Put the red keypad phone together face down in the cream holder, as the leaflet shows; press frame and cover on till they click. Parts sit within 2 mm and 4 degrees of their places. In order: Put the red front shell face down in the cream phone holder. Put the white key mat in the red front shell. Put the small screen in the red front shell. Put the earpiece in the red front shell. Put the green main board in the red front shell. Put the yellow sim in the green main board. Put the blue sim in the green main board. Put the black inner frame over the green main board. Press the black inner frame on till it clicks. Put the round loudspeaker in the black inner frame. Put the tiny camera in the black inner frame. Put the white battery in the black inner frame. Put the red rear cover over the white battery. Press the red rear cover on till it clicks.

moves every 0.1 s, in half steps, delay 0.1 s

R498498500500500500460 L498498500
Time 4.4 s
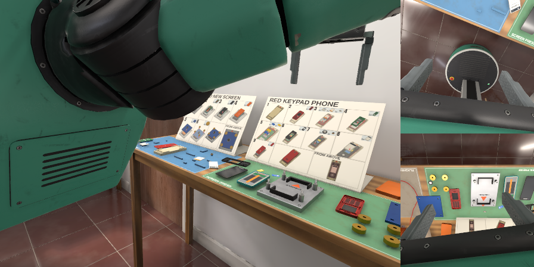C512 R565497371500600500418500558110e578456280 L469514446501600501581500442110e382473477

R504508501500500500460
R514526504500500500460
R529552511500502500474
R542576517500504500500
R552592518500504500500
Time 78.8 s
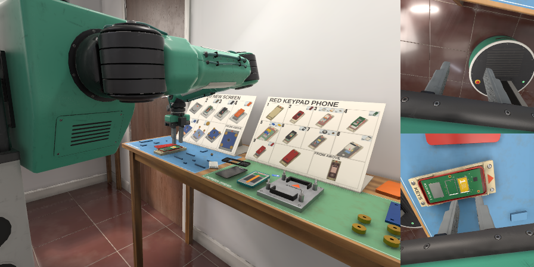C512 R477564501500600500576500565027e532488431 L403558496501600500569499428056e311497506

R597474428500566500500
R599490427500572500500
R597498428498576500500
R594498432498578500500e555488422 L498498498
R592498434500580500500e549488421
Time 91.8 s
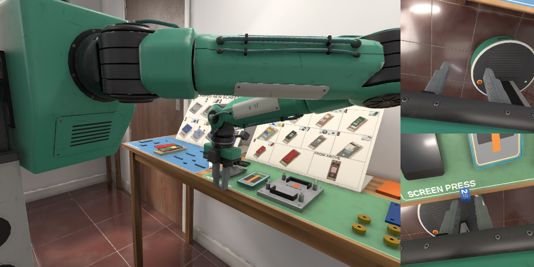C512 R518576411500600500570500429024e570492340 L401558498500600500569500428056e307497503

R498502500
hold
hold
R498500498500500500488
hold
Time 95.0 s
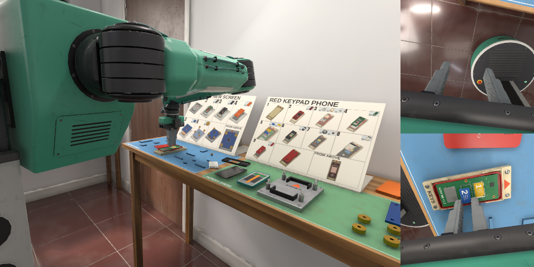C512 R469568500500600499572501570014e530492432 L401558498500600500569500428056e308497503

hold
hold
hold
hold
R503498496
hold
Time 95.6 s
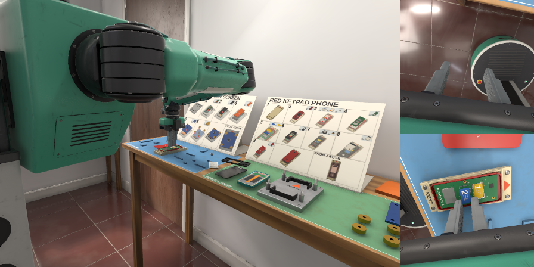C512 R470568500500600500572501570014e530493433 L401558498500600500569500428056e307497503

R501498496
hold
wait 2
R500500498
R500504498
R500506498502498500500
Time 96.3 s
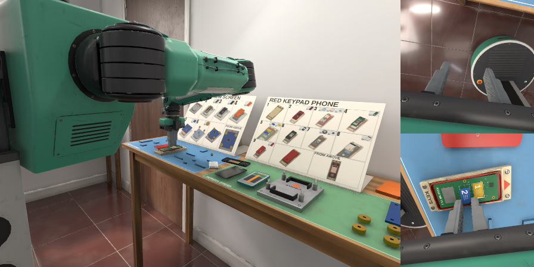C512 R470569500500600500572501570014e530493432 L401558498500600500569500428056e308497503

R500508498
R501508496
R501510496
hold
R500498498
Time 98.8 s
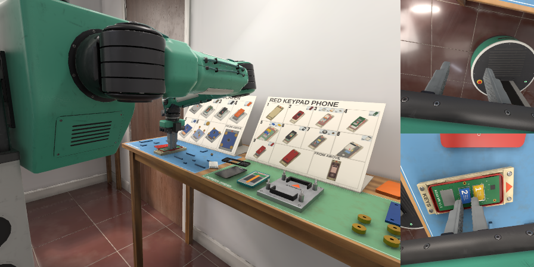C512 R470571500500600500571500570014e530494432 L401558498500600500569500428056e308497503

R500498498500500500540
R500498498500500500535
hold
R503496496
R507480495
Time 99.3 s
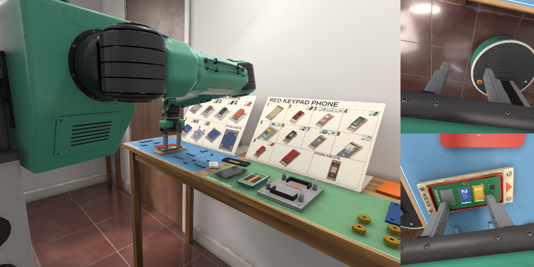C512 R470571500500600500571500570062e530494432 L401558498500600500569500428056e308497503

R518464491
R549462475500498500500
R584472459500494500500
R603482452500494500500
R607490450500494500500
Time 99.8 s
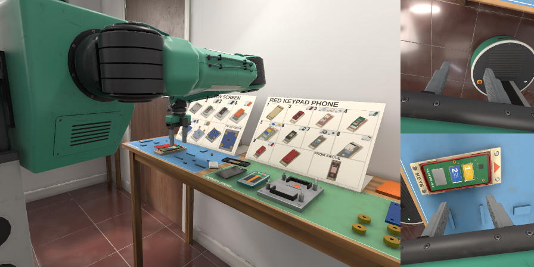C512 R480564496500600500570500572062e539490426 L400558498501600500569500428056e308497503

R605496450498492500500
R605498450498492500500
R605500450500492500500
R605500450500492500500e547494424
R607502450500492500500
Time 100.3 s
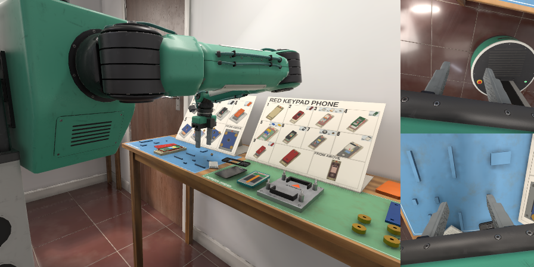C512 R508563483500600500565500576062e556489405 L401558498501600500569500428056e307497503

R605504452500492498500
R596514455500494498500
R581524460498496500500
R551530476
R520528489500498500500
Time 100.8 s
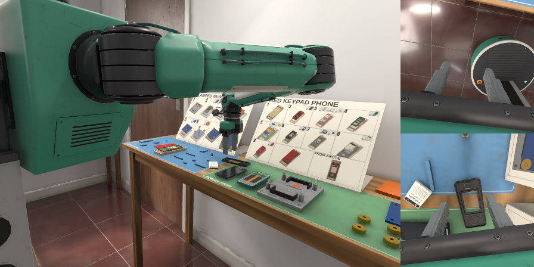C512 R534566472500600500560500580062e565490386 L401558498500600500569500428056e307497503

R503516496
hold
hold
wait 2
R498498500
hold
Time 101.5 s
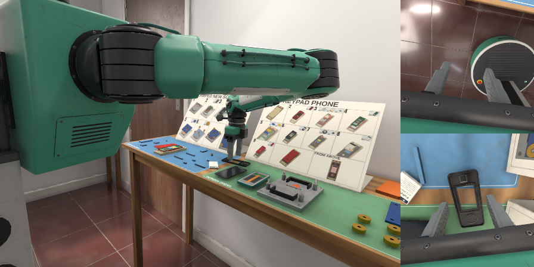C512 R537570470500600500559500581062e565492385 L401558498500600500569500428056e307497503

R498498500
hold
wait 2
R500500498
R501506496
R501510496
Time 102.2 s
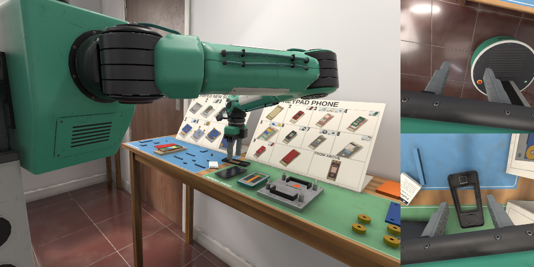C512 R537571471500600500559500581062e565492385 L401558498500600500569500428056e307497503

R501510496
R500510498
R500510498
R500508498
R500508498
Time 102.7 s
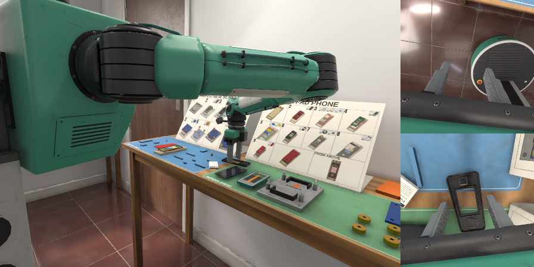C512 R537574471500600500559500581062e565493385 L401558498500600500569500428056e307497503

R500508498
hold
hold
R498498498500500500485
hold
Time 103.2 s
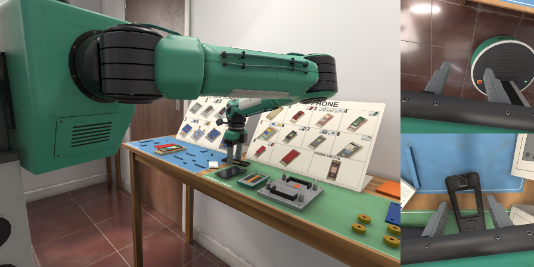C512 R537575471500600500559500581062e565494386 L401558498500600500569500428056e307497503

hold
hold
hold
R498486500500502500497
R496464501500504500500e502480502
R472448512502522500500e493474519
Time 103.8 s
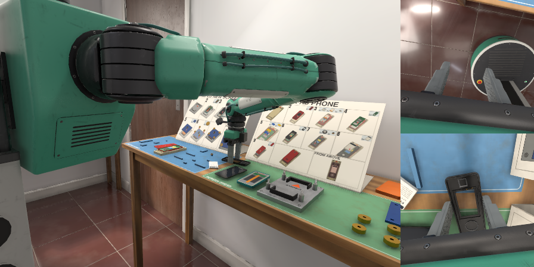C512 R537573471500600500560501580049e565494386 L401558498500600500569500428056e307497503

R435444528500548500500e483470542
R408458540500566500500
R400476545500576500500
R402490543500580500500
R406496542500580500500
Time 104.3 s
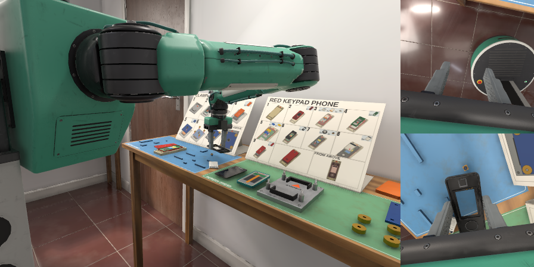C512 R517563480500600500592500540049e560488397 L401558498500600500569500428056e307497503

R408498540500580500500
R410498540500582500500
R408498542500582500500e444498572
R402500543502582500500
R402504543502576500500
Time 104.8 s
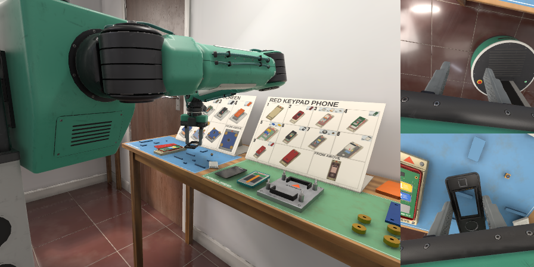C512 R492563492500600500594500467049e547488416 L401558498500600500569500428056e307497503

R406510540500566500500
R428516529500548500500
R461522516502528500500
R487518506502512500500
R498506500
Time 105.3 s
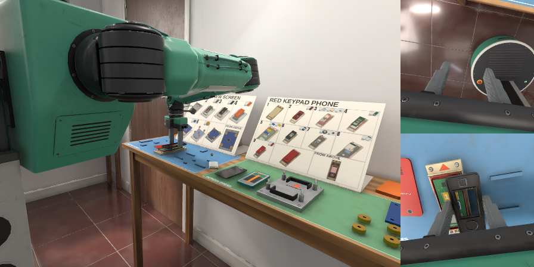C512 R474568500500600500570500429049e533491430 L400558498500600500569500428056e308497503

hold
hold
hold
R498498500
R495498503
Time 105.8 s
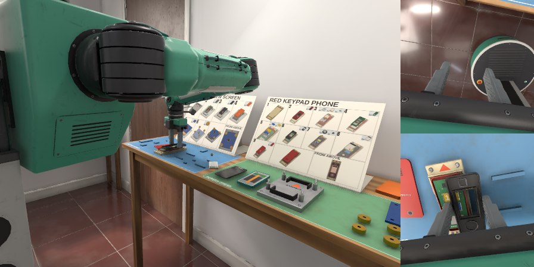C512 R474568500500600500570500429049e532492431 L401558498500600500569500428056e307497503

R491500505
R491500505
R493500505
R493498505
R493498505
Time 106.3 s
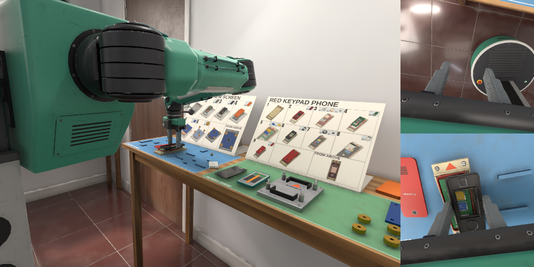C512 R471568502500600500570500429049e530492433 L401558498500600500569500428056e307497503

R493500507
R493500507
R493500505
R491498505
R493502503
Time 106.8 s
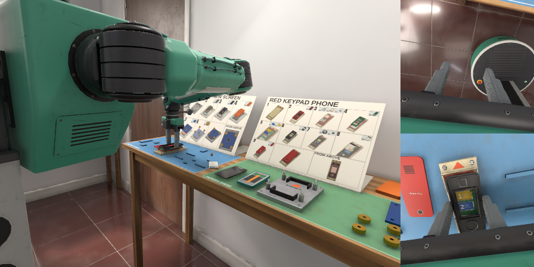C512 R470569504500600500570500429049e528493434 L401558498500600500569500428056e308497503

R498506502
R500508498
R501508496
R501506496
R500494498
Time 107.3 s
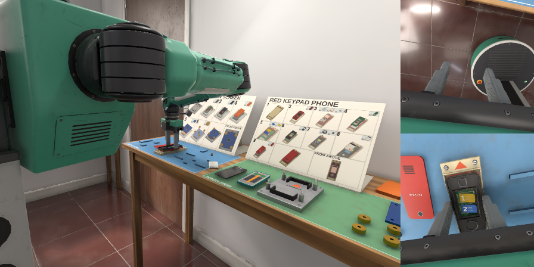C512 R469570505500600500570500429049e527494435 L401558498500600500569500428056e308497503

hold
hold
hold
hold
hold
R503476496
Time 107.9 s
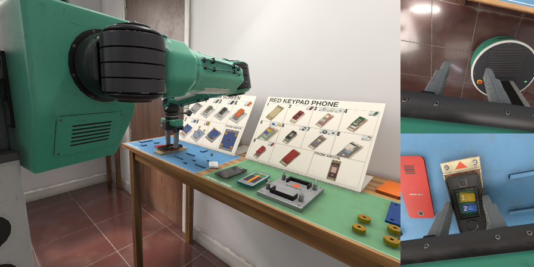C512 R469570505500600500570500429049e527494435 L401558498500600500569500428056e308497503

R510454489 L504498499
R538442466 L520500499
R568446440 L546502501
R591462426 L580504505
R598482419 L608504509
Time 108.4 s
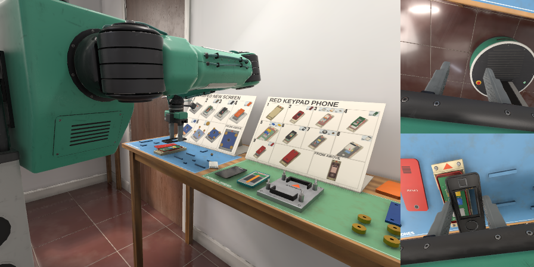C512 R476560498501600501570500429049e536487428 L405558498501600500569500428056e313498507

R599496415 L620506511
R597498412498500500500 L622508510e630516549
R597498412 L620508509e627512539
R597498414 L620506509e625514528
R592500420 L620506509e622512520
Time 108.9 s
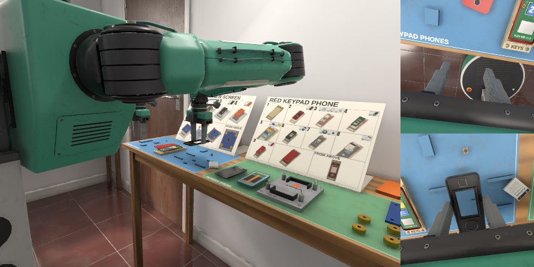C512 R502557477500600501570500429049e557484403 L436561501500600500569500428056e344503521

R582500430 L620508511
R559498449 L612514512
R536498467 L598518510
R515498484 L564520506
L530520505
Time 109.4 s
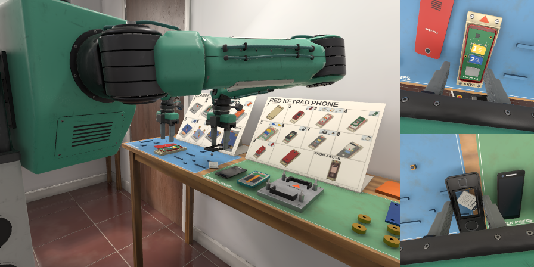C512 R521558461500600500570500429049e566485382 L466564504500600500569500428056e375506523

L508512503
L500504500
hold
hold
L498498498500500500460
L498498498500500500460
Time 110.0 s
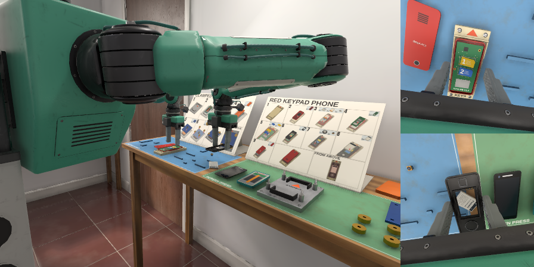C512 R522558460500600500570500429049e566485381 L471567505500600500569500428056e379508522

L498498500500500500460
L498498500500500500472
hold
hold
hold
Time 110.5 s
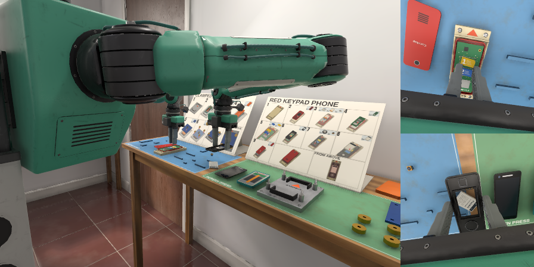C512 R522558460500600500570500429049e566485381 L471567505500600500569500428016e379508522

hold
hold
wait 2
L500502500500502500500
L502508500502504500500
L502510500502504498500
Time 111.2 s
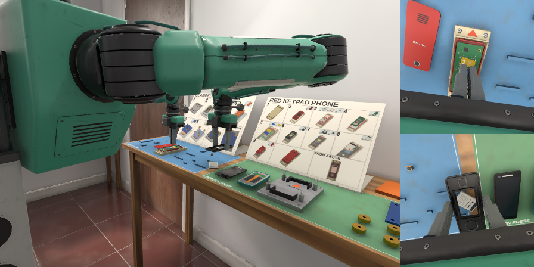C512 R522558460500600500570500429049e566485381 L471568505500600500569500427003e379508522

L502510500500504498500
L502510502500504500500
L502508500
L500508500500502500500
L498508498
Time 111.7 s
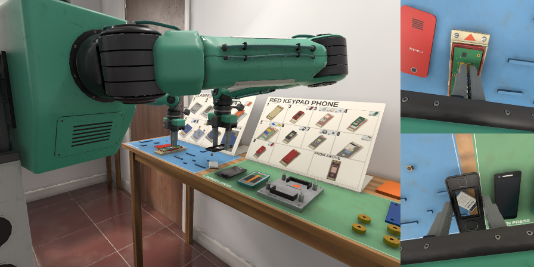C512 R522558460500600500570500429049e566485381 L472571505500600500566500425003e380510522

L496508499
L498506498
L498498498
hold
hold
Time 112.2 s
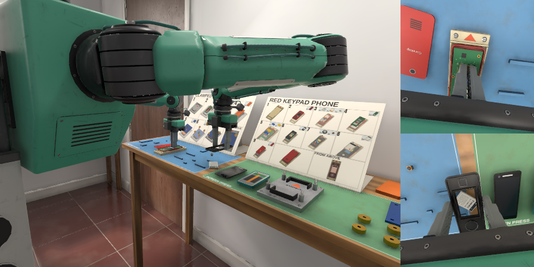C512 R522558460500600500570500429049e566485381 L472572505501600500566500425003e380510522

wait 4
L498500500
L498502500500498500500
L498502500500494500500
L498502502500488500500
L498502502500488500500
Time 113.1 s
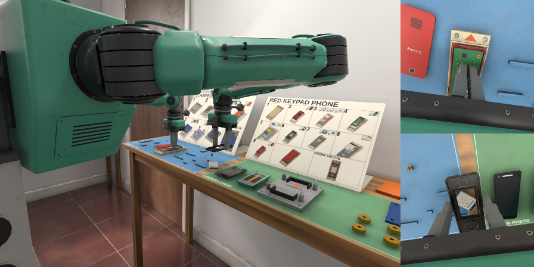C512 R522558460500600500570500429049e566485381 L472572505501600500569500428003e379510522

L498502502500490500500
L498502502
hold
L498500502
hold
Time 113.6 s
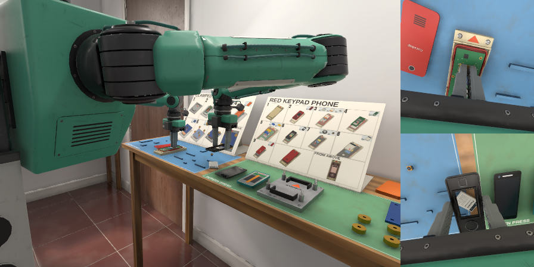C512 R522558460500600500570500429049e566485381 L472572506501600500572500431003e379511522

hold
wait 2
L498490500
L500480502
L509476508
L516482513
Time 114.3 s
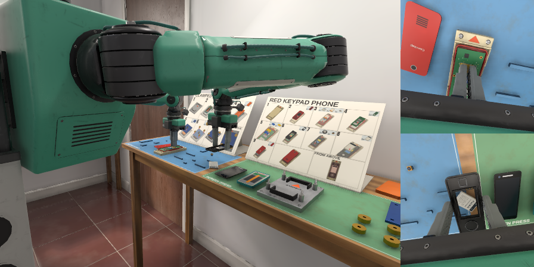C512 R522558460500600500570500429049e566485381 L472570507500600500572500431003e380509522

L513490510
hold
hold
hold
L496498497
L495500495500502500500
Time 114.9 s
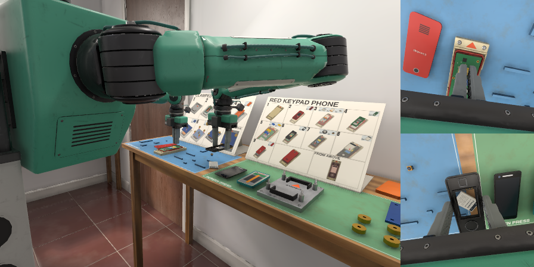C512 R522558460500600500570500429049e566485381 L474568508501600500572500431003e381509522

L491500492
L489502490500502500500
L489502490500504500500
L491502491
L491500491500502500500
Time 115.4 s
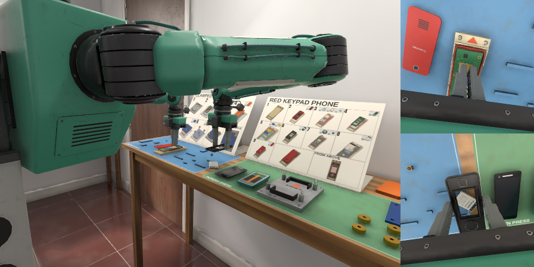C512 R522558460500600500570500429049e566485381 L472569507500600500571500429003e380509522

L491502491500504500500
L491502491
L491502491500502500500
L489500490500502500500
L489502490500504500500
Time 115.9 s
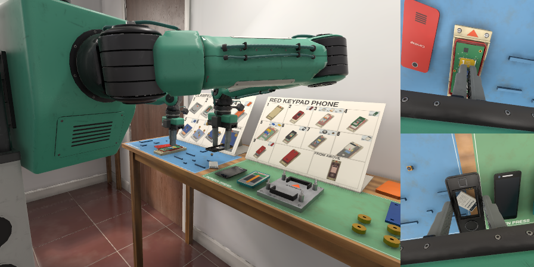C512 R522558460500600500570500429049e566485381 L470569504500600500569500428003e378510522

L491502491
L491502491500504500500
L491502491
L495504493
L498506498
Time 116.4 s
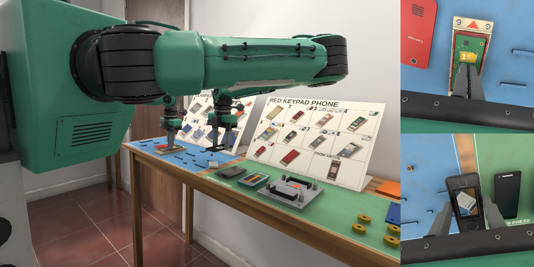C512 R522558460500600500570500429049e566485381 L468571502500600500567500425003e377511522

L498508500
L498508500
hold
L498498500
hold
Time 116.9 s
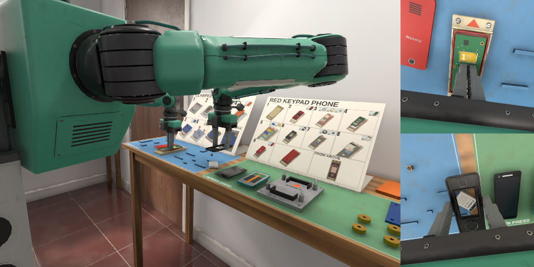C512 R522558460500600500570500429049e566485381 L468572502501600500567500425003e376511522

hold
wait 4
L498500498
L498500498500498500500
L498502500500492500500
L498502502500490500500
